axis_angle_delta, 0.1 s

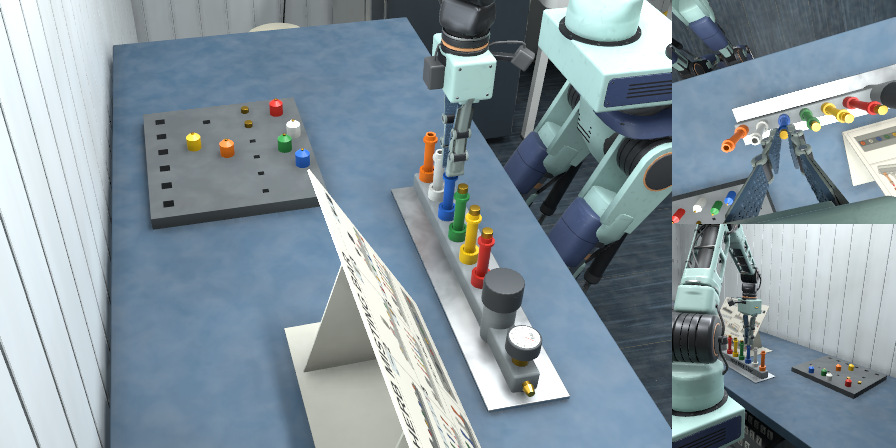R 429 352 147, 0 0 -100, -1 100 0, 14. Base. Camera 794 1314 834, -15 -77 -62, -98 20 -1

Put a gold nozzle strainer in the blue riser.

position: 0.0 0.0 0.0; gripper: 2.9
base: 0.0 0.0 0.0
